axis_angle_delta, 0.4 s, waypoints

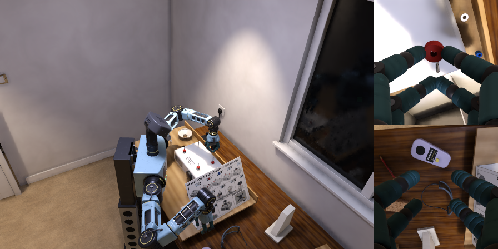R 329 -364 341, 0 0 -100, -46 89 -1, 32, tips 19 -24 131, 19 24 131, -19 24 131, -19 -24 131. L 426 286 269, 3 -8 -100, 100 9 2, 14, tips 19 13 130, 19 -18 130, -19 -5 127, -19 6 127. Base. Camera 213 -1211 1607, 2 80 -60, 100 0 3

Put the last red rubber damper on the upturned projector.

right position: 0.0 0.0 0.0; gripper: 3.2; index: 0.0 0.0 0.0; middle: 0.0 -0.1 0.0; ring: 0.0 0.0 0.0
left position: -7.8 9.6 -0.1; rotation: 0.33 0.94 -0.08 0.9; gripper: 0.0; thumb: 0.0 -1.8 -0.9; index: 0.0 3.2 -1.7; middle: 0.0 1.9 -1.2; ring: 0.0 -1.9 -1.2
base: 0.0 0.0 0.0
